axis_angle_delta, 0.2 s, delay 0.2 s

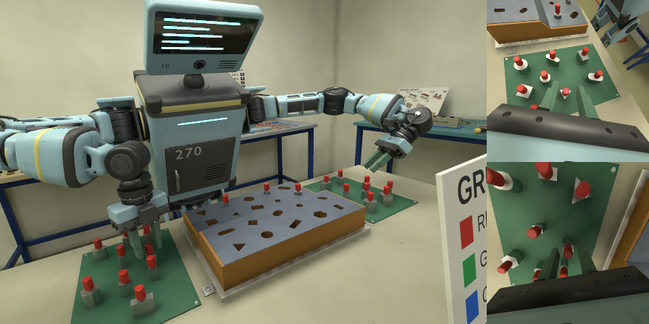R 417 -248 48, 0 0 -100, -35 94 0, 34. L 443 479 91, -30 -65 -70, -89 45 -4, 34. Base. Camera 945 -258 378, -85 43 -29, 47 88 -7

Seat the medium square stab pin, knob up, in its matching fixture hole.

right position: 0.0 0.0 0.0
left position: -0.2 -0.4 0.3; rotation: 0.85 -0.48 -0.23 16.8
base: 0.0 0.0 0.0
